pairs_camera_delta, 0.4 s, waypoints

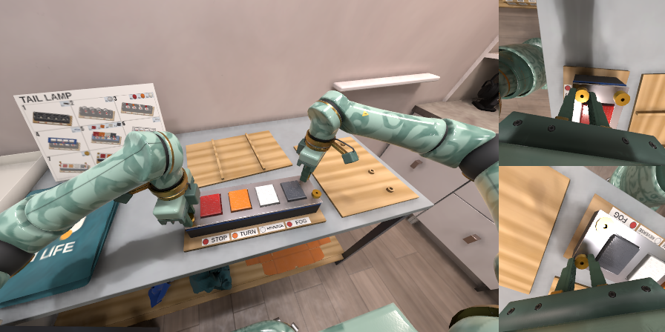R 178 27 520, 0 70 72, -60 57 -56, 23. L -153 128 421, 1 70 72, -6 -71 70, 23. Base. Head -14 46. Camera 1269, 0 -70 -72

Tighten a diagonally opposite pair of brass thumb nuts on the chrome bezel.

R: position x=+2 y=-1 z=+0 rotation rx=+0.0 ry=+0.4 rz=-0.3 grip=+15 | L: position x=-2 y=-1 z=+0 rotation rx=+0.0 ry=-0.6 rz=+0.0 grip=+15 | base forward=+0 left=+0 turn_left=+0.0
